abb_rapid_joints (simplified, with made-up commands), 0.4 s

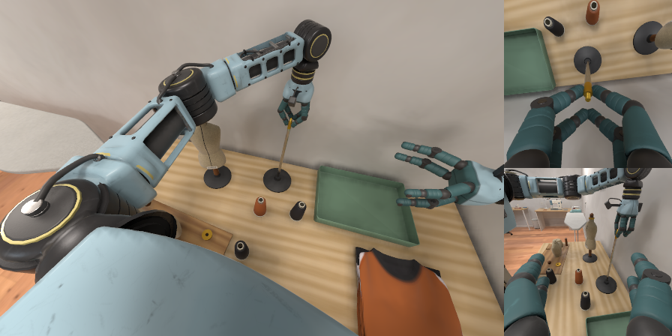R joints 28 41 -9 95 121 -89 25, 462 -164 424, -7 97 -22, 100 8 3, 112, tips 19 -66 131, 19 66 131, -19 66 131, -19 -66 131. L joints 88 20 -75 60 81 -102 -46, 589 140 364, -1 0 -100, -9 100 0, 6, tips 19 11 130, 19 -11 131, -19 -5 130, -19 5 130. Torso joints 801. Base. Head 29 54. Camera 119 35 731, 51 28 -81, 48 -88 0
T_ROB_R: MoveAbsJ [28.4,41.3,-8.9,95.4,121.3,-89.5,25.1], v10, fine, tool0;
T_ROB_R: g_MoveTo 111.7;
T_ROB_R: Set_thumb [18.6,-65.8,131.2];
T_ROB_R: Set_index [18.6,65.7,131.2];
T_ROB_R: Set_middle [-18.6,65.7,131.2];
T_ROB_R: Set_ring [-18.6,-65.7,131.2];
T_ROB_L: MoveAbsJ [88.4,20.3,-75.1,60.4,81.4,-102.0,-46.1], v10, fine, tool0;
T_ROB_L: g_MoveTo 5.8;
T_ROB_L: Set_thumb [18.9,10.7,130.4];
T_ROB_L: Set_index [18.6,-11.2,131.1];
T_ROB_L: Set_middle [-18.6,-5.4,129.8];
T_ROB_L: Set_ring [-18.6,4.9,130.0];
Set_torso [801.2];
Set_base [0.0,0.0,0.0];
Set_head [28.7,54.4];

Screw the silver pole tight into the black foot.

T_ROB_R: MoveAbsJ [28.5,41.6,-9.2,95.4,121.7,-89.3,25.0], v10, fine, tool0;
T_ROB_L: MoveAbsJ [89.3,19.6,-76.9,62.7,83.0,-101.3,-102.7], v40, fine, tool0;
T_ROB_L: g_MoveTo 0.0;
T_ROB_L: Set_thumb [18.8,-4.5,123.0];
T_ROB_L: Set_index [18.6,13.0,118.3];
T_ROB_L: Set_middle [-18.6,14.7,117.5];
T_ROB_L: Set_ring [-18.6,-15.2,117.6];
Set_base [-0.3,0.1,0.0];
Set_head [28.8,54.4];
